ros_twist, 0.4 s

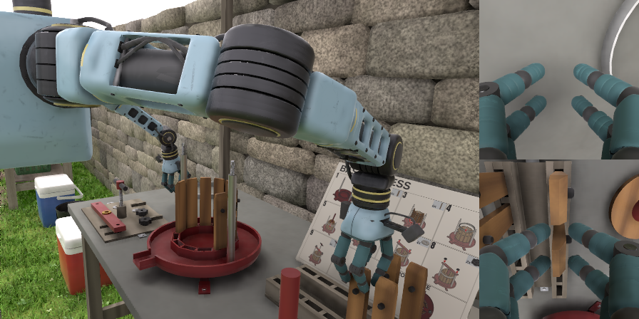R 470 -432 161, 0 0 -100, -100 0 0, 15, tips 18 -15 131, 19 16 131, -19 17 131, -19 -17 131. L 553 471 64, 25 7 -97, 93 25 26, 26, tips 19 21 131, 19 -21 131, -19 -21 131, -19 21 131. Base. Camera -33 -768 493, 56 80 -22, 82 -57 3

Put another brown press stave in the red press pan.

right_twist: {linear: {x: 0.000, y: 0.000, z: -0.002}, angular: {x: 0.00, y: 0.00, z: 0.00}}
right_gripper: {position: 0.000}
right_thumb: {thumb_x: 0.000, thumb_y: 0.013, thumb_z: 0.000}
right_index: {index_x: 0.000, index_y: -0.012, index_z: 0.000}
right_middle: {middle_x: 0.000, middle_y: -0.010, middle_z: 0.000}
right_ring: {ring_x: 0.000, ring_y: 0.010, ring_z: 0.000}
left_twist: {linear: {x: 0.000, y: 0.000, z: 0.000}, angular: {x: 0.00, y: 0.00, z: 0.00}}
left_gripper: {position: 0.026}
left_thumb: {thumb_x: 0.000, thumb_y: 0.000, thumb_z: 0.000}
left_index: {index_x: 0.000, index_y: 0.000, index_z: 0.000}
left_middle: {middle_x: 0.000, middle_y: 0.000, middle_z: 0.000}
left_ring: {ring_x: 0.000, ring_y: 0.000, ring_z: 0.000}
cmd_vel: {linear: {x: 0.000, y: 0.000}, angular: {z: 0.000}}
